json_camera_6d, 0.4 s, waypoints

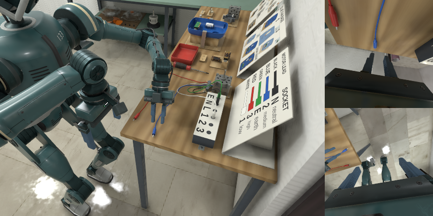R -161 59 629, -1 71 71, -43 63 -64, 110. L -18 47 889, -7 97 22, 96 13 -24, 28. Base. Camera 730, 1 -71 -71
{"right": {"position": [-0.161, 0.059, 0.629], "rotation": [0.903, 0.311, -0.295, -0.429, 0.634, -0.644], "gripper": 0.110}, "left": {"position": [-0.018, 0.047, 0.889], "rotation": [0.265, -0.192, 0.945, 0.962, 0.126, -0.244], "gripper": 0.028}, "base": [0.000, 0.000, 0.000]}

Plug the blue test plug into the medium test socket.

{"right": {"position": [-0.161, 0.059, 0.629], "rotation": [0.903, 0.311, -0.295, -0.429, 0.633, -0.644], "gripper": 0.110}, "left": {"position": [-0.032, 0.081, 0.918], "rotation": [0.091, -0.036, 0.995, 0.990, 0.112, -0.086], "gripper": 0.028}, "base": [0.000, 0.000, 0.000]}
